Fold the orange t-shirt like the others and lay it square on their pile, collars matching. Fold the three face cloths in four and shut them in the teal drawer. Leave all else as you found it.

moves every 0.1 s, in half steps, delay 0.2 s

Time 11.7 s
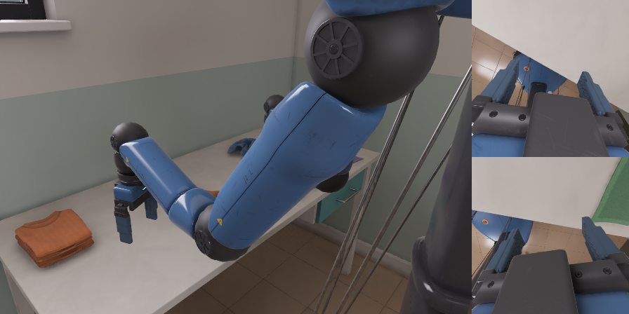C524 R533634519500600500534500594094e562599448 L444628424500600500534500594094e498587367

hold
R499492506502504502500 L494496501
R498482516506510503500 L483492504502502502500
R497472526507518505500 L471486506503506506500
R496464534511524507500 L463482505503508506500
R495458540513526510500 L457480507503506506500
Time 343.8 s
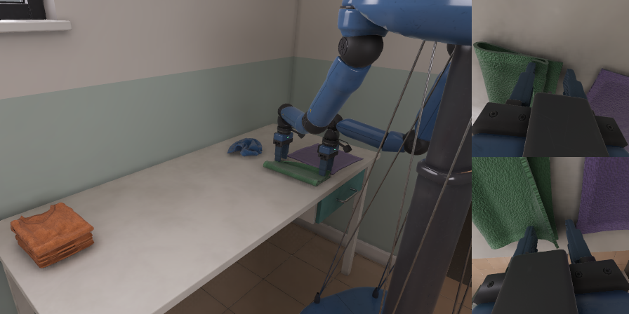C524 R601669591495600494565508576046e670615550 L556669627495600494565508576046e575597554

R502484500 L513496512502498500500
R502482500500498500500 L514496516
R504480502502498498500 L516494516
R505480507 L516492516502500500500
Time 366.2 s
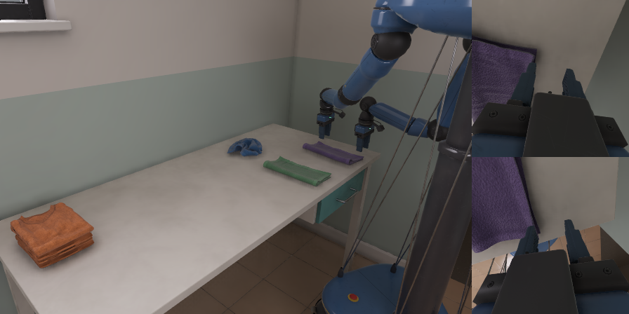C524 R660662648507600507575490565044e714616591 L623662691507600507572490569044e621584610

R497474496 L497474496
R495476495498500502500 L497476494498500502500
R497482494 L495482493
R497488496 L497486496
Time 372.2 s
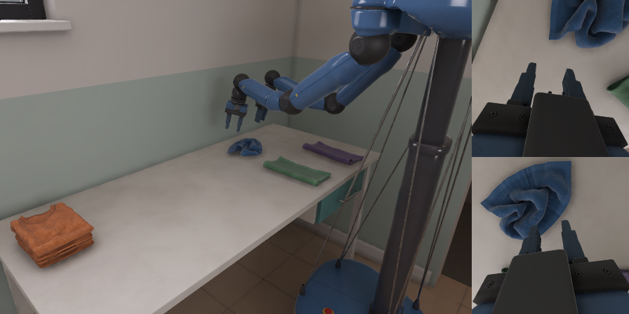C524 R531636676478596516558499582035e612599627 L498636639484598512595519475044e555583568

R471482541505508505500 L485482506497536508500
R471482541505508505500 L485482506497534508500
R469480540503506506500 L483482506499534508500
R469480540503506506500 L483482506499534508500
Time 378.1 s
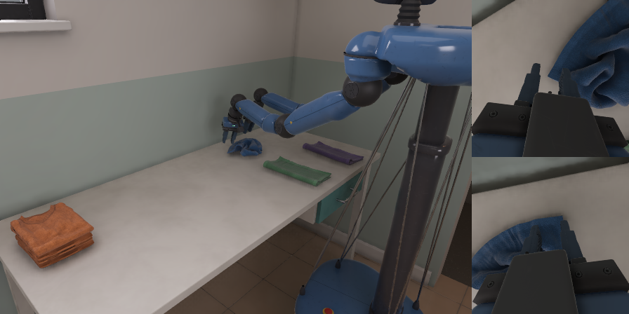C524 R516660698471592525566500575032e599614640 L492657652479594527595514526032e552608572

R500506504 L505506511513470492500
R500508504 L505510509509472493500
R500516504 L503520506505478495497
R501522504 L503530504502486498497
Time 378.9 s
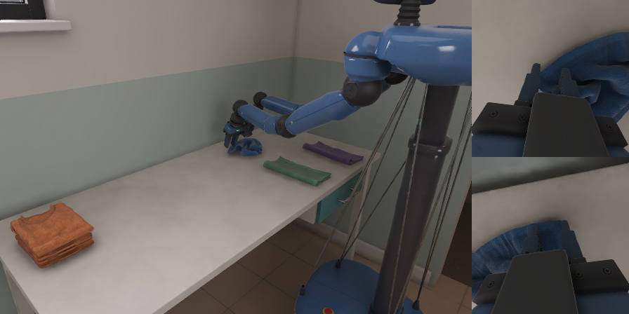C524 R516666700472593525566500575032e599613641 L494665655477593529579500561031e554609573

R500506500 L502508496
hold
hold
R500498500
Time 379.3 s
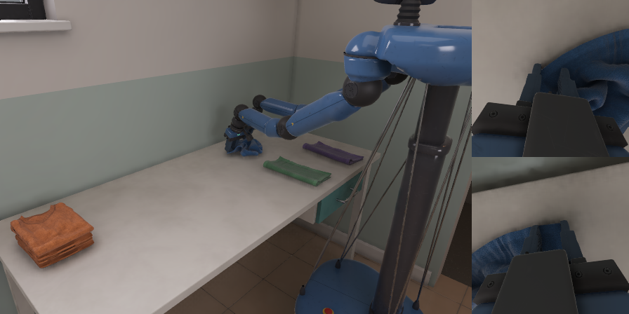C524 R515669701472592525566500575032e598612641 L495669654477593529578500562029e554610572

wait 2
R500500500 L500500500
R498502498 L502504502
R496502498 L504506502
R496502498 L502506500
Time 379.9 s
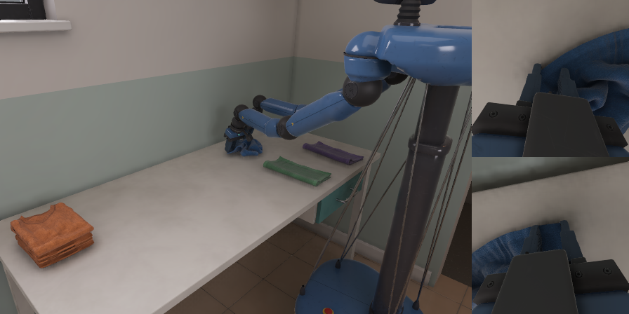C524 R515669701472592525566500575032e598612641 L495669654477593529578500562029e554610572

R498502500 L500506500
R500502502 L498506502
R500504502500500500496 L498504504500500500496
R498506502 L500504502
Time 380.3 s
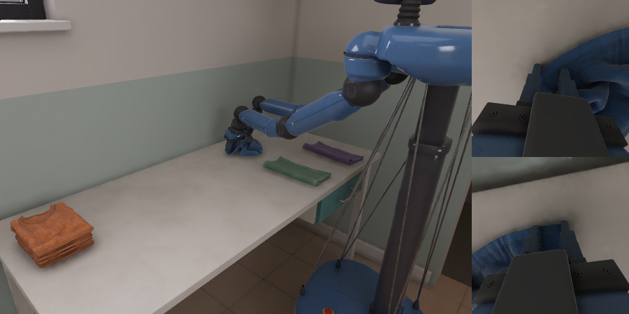C524 R515670700471592525566500575032e598611641 L495671655477593529578500562029e554610572

R496506501
R498506502500500500505 L500504500
R498508500500500500510 L500506500
L500506502
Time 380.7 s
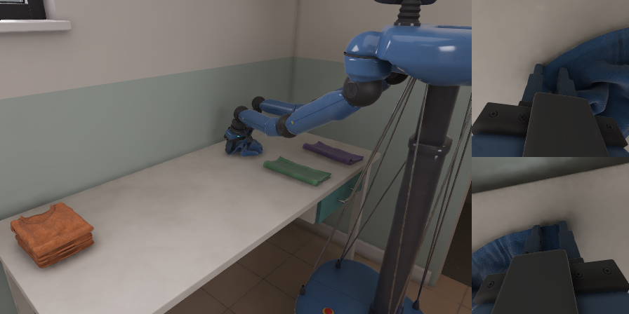C524 R514671701471592525566500575027e597610641 L495671655477593529578500562025e554609573

R500506500500500500497 L500506502500500500496
L500508502
R498508500
hold
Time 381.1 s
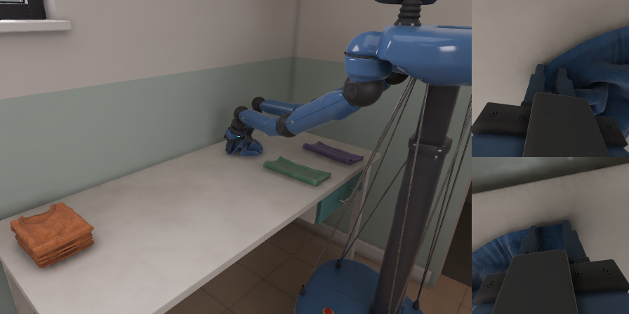C524 R514671701471592526566500575037e597610642 L495671655477593529578500562021e554608573

hold
hold
R500508502498500498495 L500510502500500500496
hold
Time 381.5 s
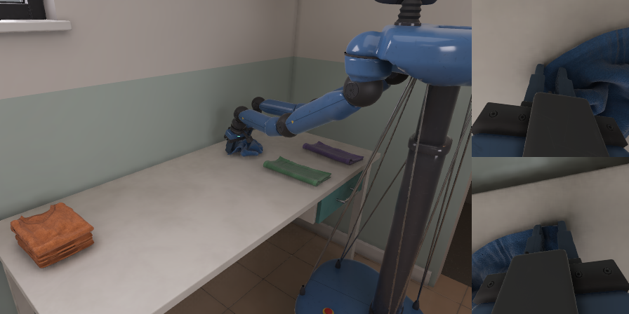C524 R514671701471592526566500575024e597609642 L495671655476593529578500562021e554608573

L502508500
R500508500
L500510502
hold
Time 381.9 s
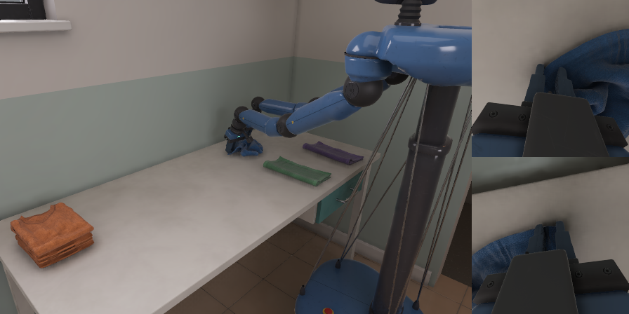C524 R514671701472593525566500575019e596609642 L495671655476592530578500562017e554608573

R500510502500502500496 L500510500500500498497
R500510500 L502510500
hold
L500510500498500500500
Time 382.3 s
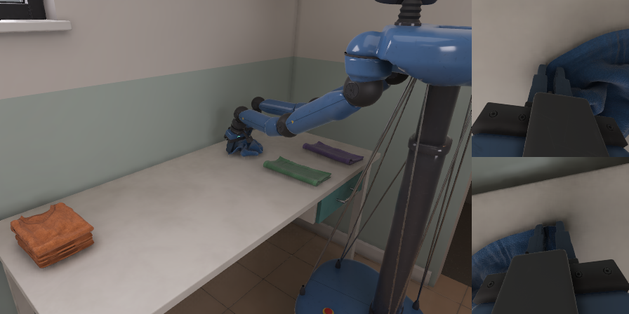C524 R514671701471592525567500574019e596609642 L495671656477592530578500562015e554608573

R500510500
hold
R500510500500500498496 L500512502500500500496
R498512500 L502512502
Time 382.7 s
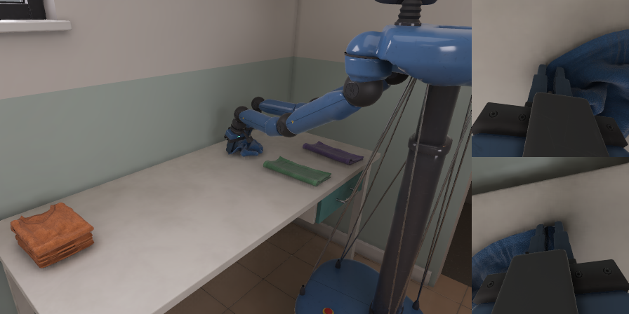C524 R514671701471592526567500574016e596609642 L495671656476592530578500562014e554608573

L502512500498500498496
hold
hold
R500510500
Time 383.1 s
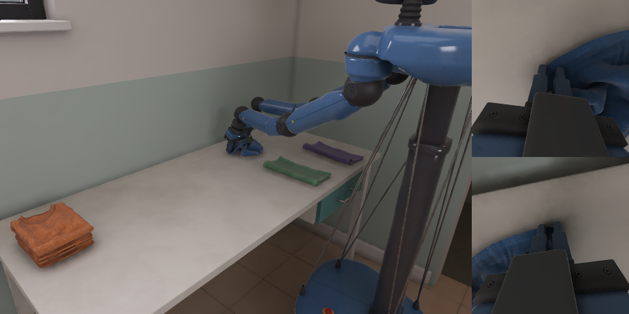C524 R513671701472592526567500574012e596608642 L495671656476592530578500562011e554608573

R500510500498500500497 L500512500500502500497
R500510500498500500497 L502512500
R498510500500500500505 L502512500
hold
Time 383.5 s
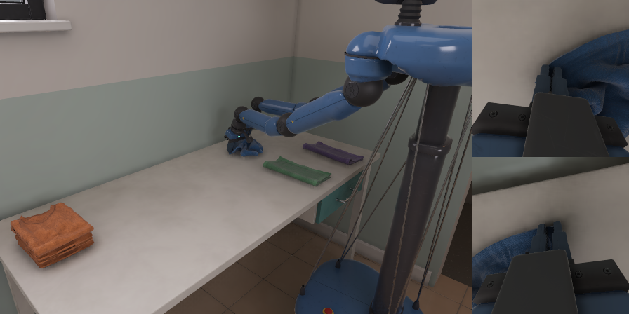C524 R513671701472592525567500574012e596609642 L495671656476592530579500562007e554608573

R500510500500500498505 L502512500498500498497
hold
R498512500 L502510500
hold
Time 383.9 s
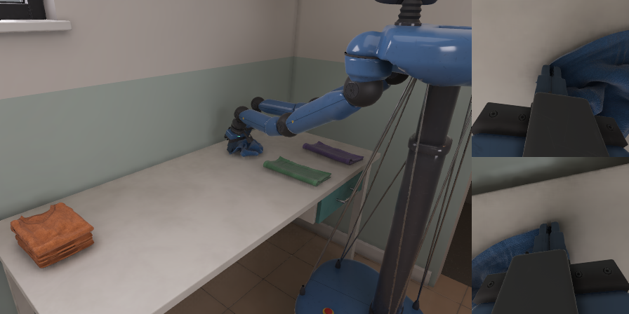C524 R513671701472592526567499574005e596609642 L495671656476592530579500562004e554608573

R500512500498500500490 L502512500
R500510498
hold
R500512500
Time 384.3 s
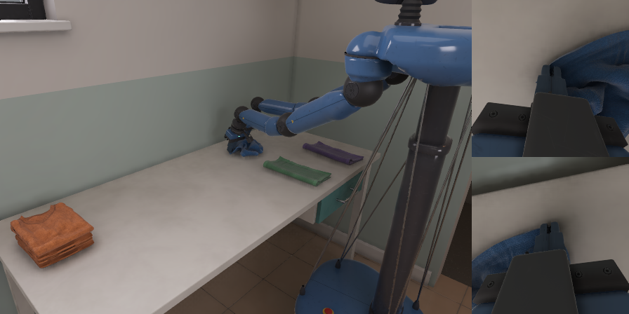C524 R513671701472592526567500574004e596608642 L495671656476592530579500562004e554608574

L502512502
hold
L502512500
hold
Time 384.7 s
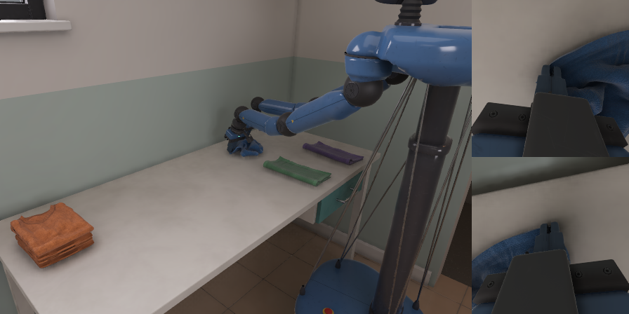C524 R513671700472592526567500574004e596608642 L495671656476592530578500562004e554607574

hold
hold
R502498496500494500500 L502500498500500500500
R505482495502488502500 L502484498502502500500
R505464495501484504500 L502466496504504502500
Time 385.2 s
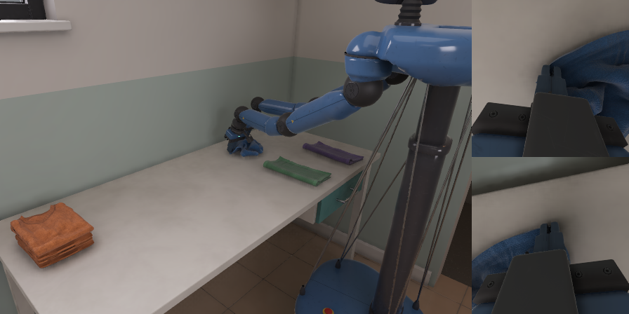C524 R513671700472592526567500574004e596608642 L495671656476592530579500562004e554608574

R507450491503480504500 L505450489505506505500
R508448487503476506500 L508446485505508505500
R506450487503474506500 L510450481506510503500
R502454486503472504500 L515454480506512503500
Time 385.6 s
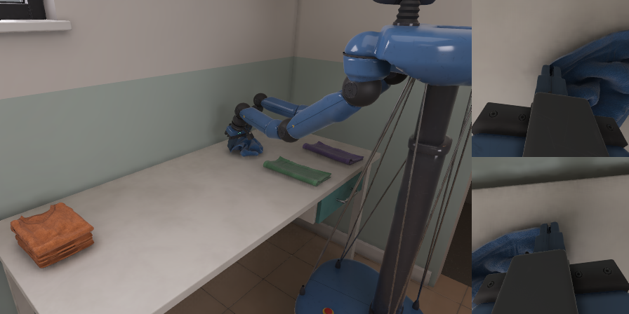C524 R514664699466591524557500582004e600614640 L496665655475591533580500560004e556614570

R498456484501470504500 L519456476506512503500
R498458482501470506500 L521458474504512502500
R500458482501472506500 L524460473504512502500
R502460480501478506500 L524462471505504505500
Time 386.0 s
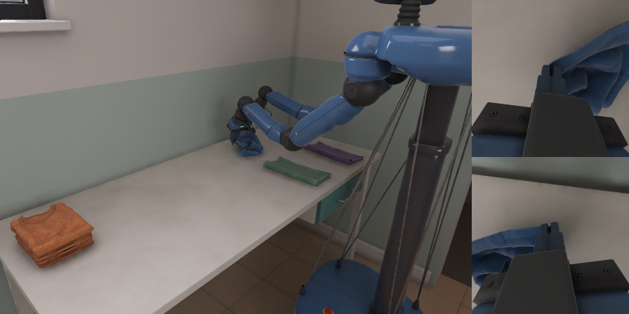C524 R515654696458589518539500592004e603617640 L499654650476589539585500553004e559620564

R505462476501484506500 L522464468505494505500
R505466474501488506500 L522464468506488503500
R505468472501488506500 L524466469506488503500
R508468471501488506500 L528470467504488502500
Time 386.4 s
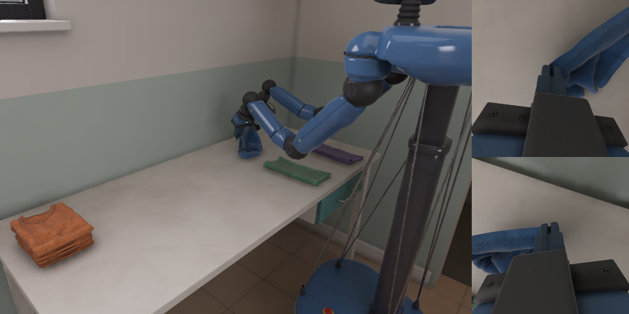C524 R515645691451587511523500597004e605619640 L504645644474586543586500551004e562626559

R508470469501488506500 L528472467504488502500
R507478475499490506500 L522478472504492502500
R504486482500492504500 L514486482502494502500
R501494492 L507494491
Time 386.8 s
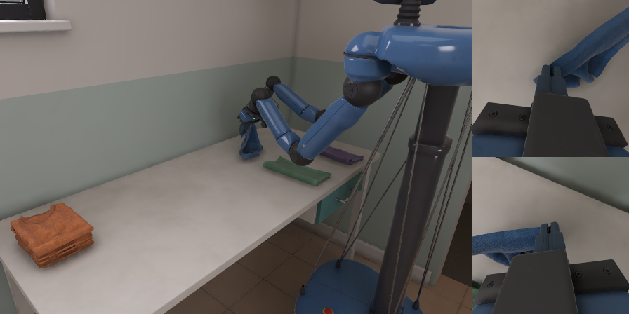C524 R516638685446584508514500599004e607622638 L510638636468584544581500559004e567631555

hold
R500500500
L500498500
hold
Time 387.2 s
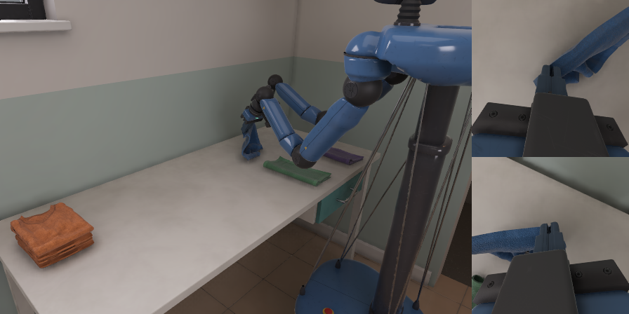C524 R517636682445583506511500599004e607623637 L512636634466583544579500561004e568632553

R502494498 L500494500
R500484500e500484500 L500484500e500484498
R500470500e500468500 L500470500e502470498
R500458500e500460500 L500458498e500460498
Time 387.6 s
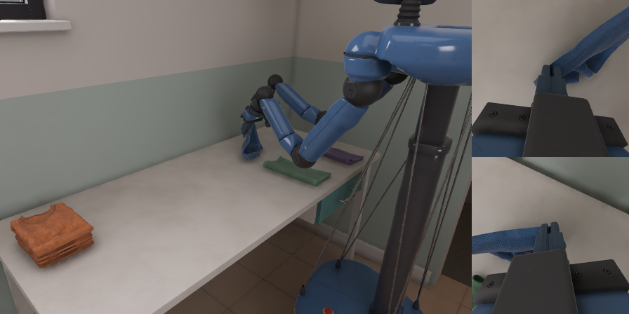C524 R517635682445583506511500599004e607623637 L511635634467583544579500561004e568632554

R502450498e498458502 L502450498e498458502
R502450498e498458502 L502450500e498458502
R500458500e500460500 L500458500e500460500
R500462500e500460500 L500462500e500462498
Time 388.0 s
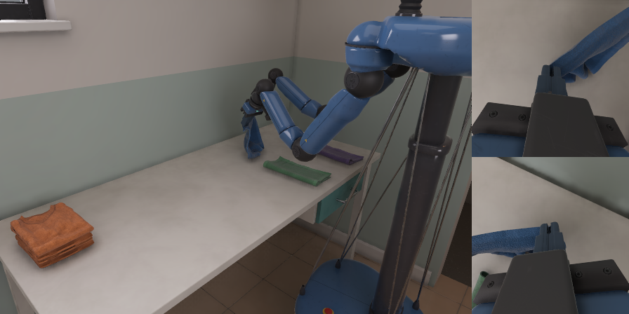C524 R517626682445583506511500599004e607614637 L511626634467583544580500561004e568624554

R500462500e500460500 L500462500e502462498
R500460500e500460500 L500462500e502462498
R500458500e500460500 L500460498e500460498
R500458500e500460500 L500458498e500460498
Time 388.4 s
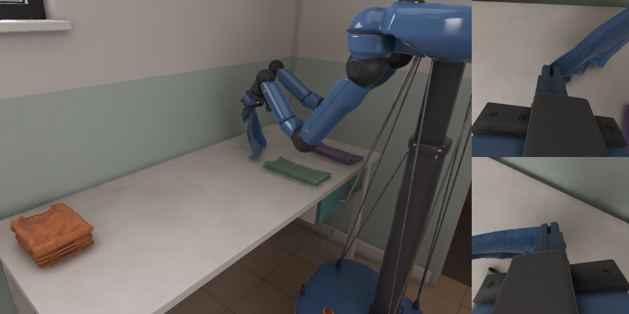C524 R517617682445583506511500599004e607605637 L511617634467583544580500561004e568615554

R500460500e500460500 L500460500e500460498
R500460500e500460500 L500460500e502460498
R500464500e502462498 L502462500e502462498
R502472498e504464497 L502470500e505464495
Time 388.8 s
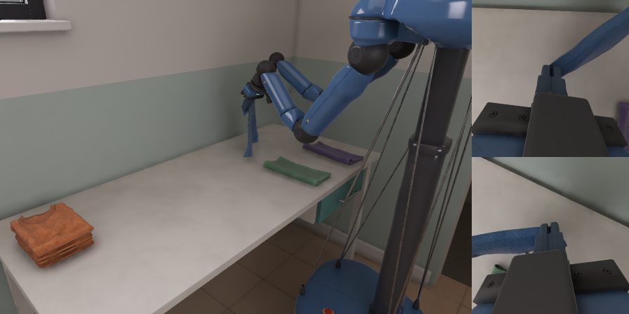C524 R517608682445583506511500599004e607596637 L511608634467583544580500561004e568606554

R502484498e504478497 L500484498e505478495
hold
R500500500 L500500500
hold
